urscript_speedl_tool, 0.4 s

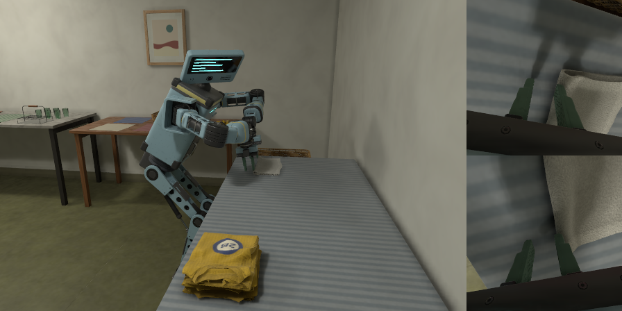R 82 578 1685, 14 99 -3, 98 -14 -15, 30. L 118 579 1909, 14 99 -2, 98 -14 -16, 30. Base. Camera 1388, 0 29 96, 100 1 0

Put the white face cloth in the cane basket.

speedl(in_tool([0.000, 0.002, -0.013, 0.03, 0.00, 0.00]), a=5) # right
rq_move(185) # right
speedl(in_tool([-0.001, 0.008, -0.027, 0.06, -0.01, 0.06]), a=5) # left
rq_move(175) # left
set_base([0.000, 0.000, 0.000])
